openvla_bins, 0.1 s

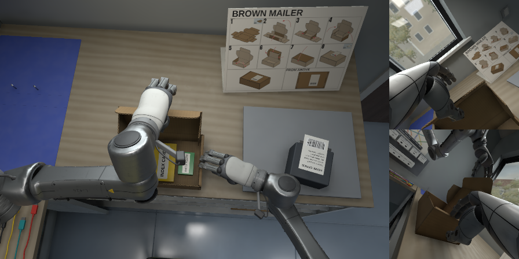R 45 119 964, -62 -4 79, -66 -52 -54, 40, tips 14 22 134, 25 79 136, 7 79 135, -11 79 131. L -70 -50 777, 5 4 100, -16 99 -3, 74, tips 11 -6 134, 25 -96 136, 6 -96 136, -11 -96 131. Base. Camera 1882, 0 -33 -94

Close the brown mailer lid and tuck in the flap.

128 128 128 128 128 128 62 128 128 128 128 128 128 128 128 128 128 128 128 128 123 125 128 128 128 182 128 128 128 128 128 128 128 128 128 128 128 128 128 128 128
